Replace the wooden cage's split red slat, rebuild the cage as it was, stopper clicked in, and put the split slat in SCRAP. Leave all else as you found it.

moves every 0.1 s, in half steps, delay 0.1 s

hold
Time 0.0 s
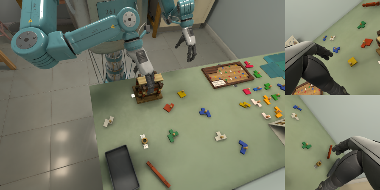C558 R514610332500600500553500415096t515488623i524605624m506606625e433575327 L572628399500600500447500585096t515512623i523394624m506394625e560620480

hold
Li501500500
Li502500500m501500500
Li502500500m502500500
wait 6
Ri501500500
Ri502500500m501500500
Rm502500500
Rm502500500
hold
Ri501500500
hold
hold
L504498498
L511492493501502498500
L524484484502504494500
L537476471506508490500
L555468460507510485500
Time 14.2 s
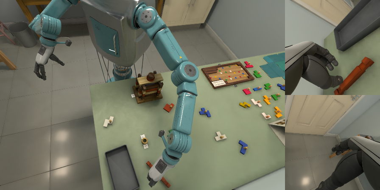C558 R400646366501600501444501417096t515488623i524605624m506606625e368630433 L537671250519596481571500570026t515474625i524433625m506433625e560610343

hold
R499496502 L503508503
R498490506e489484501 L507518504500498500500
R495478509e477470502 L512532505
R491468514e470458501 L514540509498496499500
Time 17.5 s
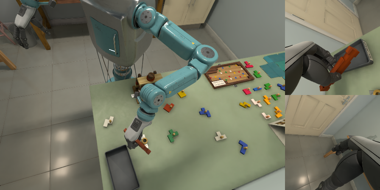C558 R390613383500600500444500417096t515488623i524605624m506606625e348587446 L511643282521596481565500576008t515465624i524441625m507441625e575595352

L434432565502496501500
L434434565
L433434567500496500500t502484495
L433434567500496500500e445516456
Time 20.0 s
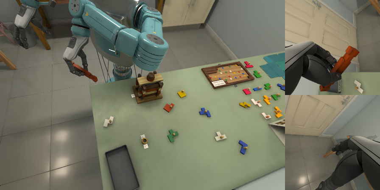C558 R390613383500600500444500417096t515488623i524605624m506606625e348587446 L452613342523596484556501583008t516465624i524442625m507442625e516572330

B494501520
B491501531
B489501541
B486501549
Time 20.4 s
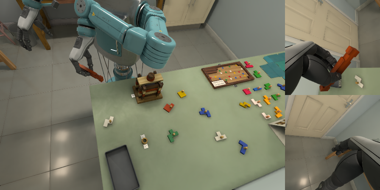C558 R395613380500600500449500414096t515488623i524605624m506606625e350587441 L459613342524596486551500586008t516465624i524442625m507442625e524572334

B484502557
B482502564
B480501570
B478501575
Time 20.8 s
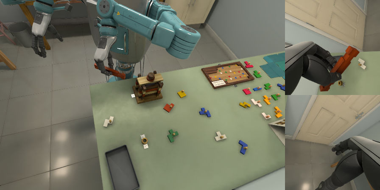C558 R413613372500600500464500407096t515488623i524605624m506606625e358587424 L483613346526596490536501593008t516465624i524442625m507442625e548572349

B478501578
B477502579
B477502579
B478501577
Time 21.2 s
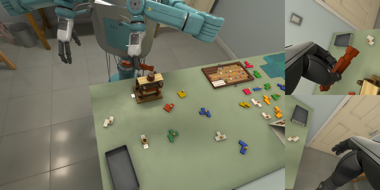C558 R439613367500600500487500401096t515488623i524605624m506606625e374587405 L513613357527596496513501599008t516465624i524442625m507442625e576572375

B479501575
B480501571
B481502565
B483502558
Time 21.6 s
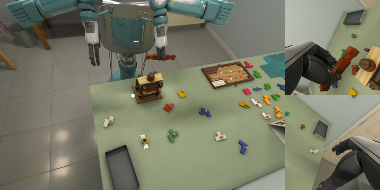C558 R465613368500600500510500400096t515488623i524605624m506606625e393587389 L539613375527596502490501600008t516465624i524442625m507442625e596572407

B486501551
B488501542
B491501532
B494501522
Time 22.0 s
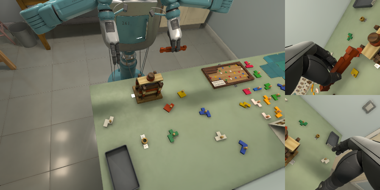C558 R483613372500600500525500403096t515488623i524605624m506606625e408587382 L555613391527596506475501597008t516465624i524442625m507442625e606572431

B497500512
hold
hold
hold
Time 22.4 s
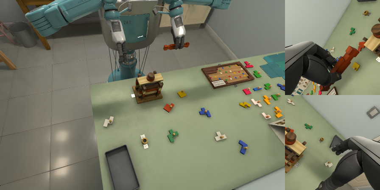C558 R487613373500600500530500404096t515488623i524605624m506606625e412587380 L558613395527596508470501595008t516465624i524442625m507442625e608572438

hold
R506502500501500496500t500502501i500494501m500497500 L504510501
R514508496502500491500t500508501i500489501m500492500e496500502 L509524502e508500509
R528514492504500485500t500512501i500486501m500488500e494508500 L517550504e517498517
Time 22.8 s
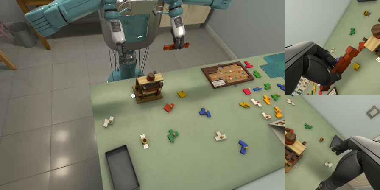C558 R488613373501600500529500404096t515488623i524604625m506606625e412587380 L558614395527596508470501596008t516465624i524442625m507442625e608572438

R539520488508500478500t500513501i500488500m500488500 L525570505500502500500e521502525
R550530487509500471500i500496500m500488500 L533588507e528524526
R557536485510498467500i500496500m500495500 L538600508e526548522
R561540484510498464500t500503498m500495500 L538608508502502501500e526558522
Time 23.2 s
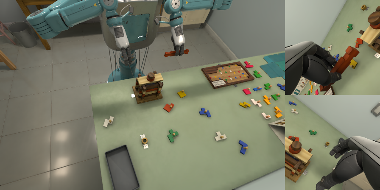C558 R496617371516599505529500404072t515503626i524589626m506591625e411591380 L563627396527596507471501596008t516465624i524442625m507442625e612574442

R561542484511500462500t500497500i500498500m500498500 L538608508
R561546484513500463500t500504501i500495500m500494500 L538608508
R561550484511498465500t500503500i500499500m500499500 L538606508500502500500
R560560485510498464500i500499500m500499500 L538608508
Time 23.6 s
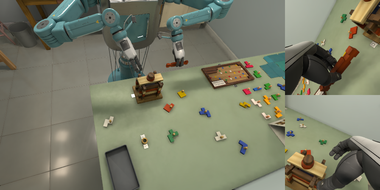C558 R509625368540591513530501405068t515503625i524586626m506586625e412603381 L571650398526596508472500596008t516465624i524442625m507442625e617586447

R558566487508500465500t500509499i500497500m500497499 L536606510
R546566489508500472500t500499500i500501500m500501500 L532596509500502500500
R532562493506500481500t500499500 L526582506
R518548497503500487500 L516558503
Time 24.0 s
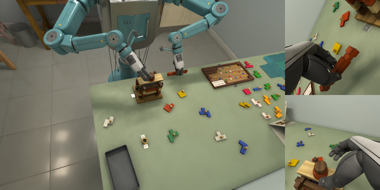C558 R522638366559578520531500405058t515511625i524583626m506584625e414617384 L579671400527596508473499596008t516465624i524442625m507442625e620598452

R508532499e499516507 L509538502
R501516498 L503516500
hold
L500500500
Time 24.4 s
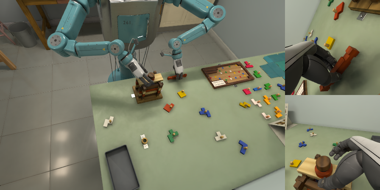C558 R524645365564574521531500405063t515508625i524586626m506586625e414621386 L581680400527596508474499596008t516465624i524442625m507442625e620603454

hold
hold
L501508498500500497500
L501514496500498497500
L500518497
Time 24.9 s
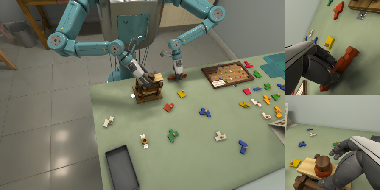C558 R524645365564574521531500405063t515508625i524586626m506586625e414621386 L581682400528596508474500596008t516465624i524442625m507442625e619603453

L500514497t502488496i499506498m499506497
L500510500t501496499i500502499m500502499
Lt500501500i500499500m500499500e497498495
Lt500501500i500498500m500498500
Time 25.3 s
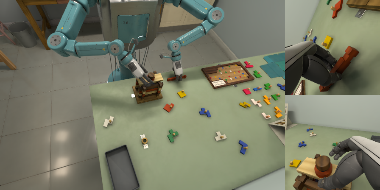C558 R524645365564574521531500405063t515508625i524586626m506586625e414621386 L581684399528596508473500596010t516467625i524442625m506442625e619605452

Lt500501499i500497500m500498500
Lt500501499i500496500m500497500
Lt500505500i500492501m500494500
Lt500507500i500489501m500493500
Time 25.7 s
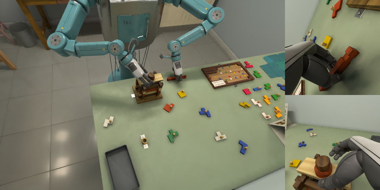C558 R524645365564574521531500405063t515508625i524586626m506586625e414621386 L581684400528596508473500596014t515469624i523441624m506439625e618604452

Lt500505500i500488501
Lt500502500i501489501
hold
hold
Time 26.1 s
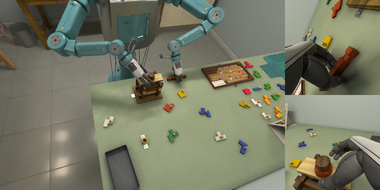C558 R524645365564574521531500405063t515508625i524586626m506586625e414621386 L581684400528596508473500596027t515474624i523432624m506432625e618604452

Lt500503500i501491501m500496500
L500492500t500509500i501485501m500491500
L500480500t500511500i501481500m500490500
L500460497t500508500i500491500
L494442495499498502500i500502500
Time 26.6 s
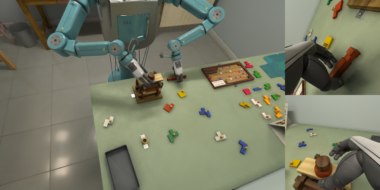C558 R524645365564574521531500405063t515508625i524586626m506586625e414621386 L581682400528596508473500596045t515481624i524417625m506425625e619603452

L478430486497496510500i499507500e506466500
L463424476493496518500m500499500e501464493
L450422466491494523500i500503500e498468487
L441426461490494528500e491478482
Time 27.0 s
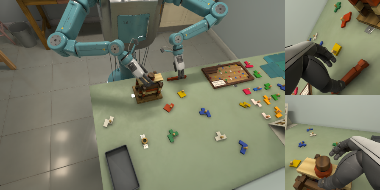C558 R524645365564574521531500405063t515508625i524586626m506586625e414621386 L577668397521598506471501596049t515485624i524420625m506422625e620597452

L437430457487492531500e490480478
L434436454486492532500e485486474
L429440453486492532500e483488470
L429444453487492534500e483492470
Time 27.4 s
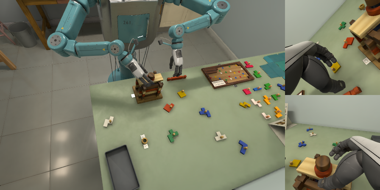C558 R524645365564574521531500405063t515508625i524586626m506586625e414621386 L563654388500600498465502594049t515485624i524421625m506421625e618593448

L429448453486492535500e481496470
L432452453486490535500
L431456455486492532500
L432462456486492532500
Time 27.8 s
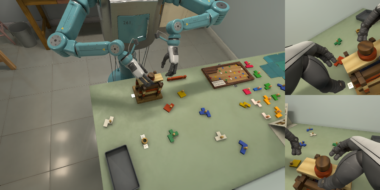C558 R524645365564574521531500405063t515508625i524586626m506586625e414621386 L547642378476596487459502591049t515485624i524421625m506421625e613592441

L440470462488492529500
L452480470491494523500
L468492478493496515500e485508484
L480500486495498509500e494504492
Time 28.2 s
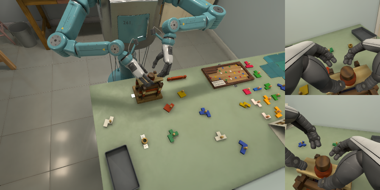C558 R524645365564574521531500405063t515508625i524586626m506586625e414621386 L534636369459588478454500589049t515485624i524421625m506421625e608595435

L492502494498498506500
hold
hold
R503506500 L497510500
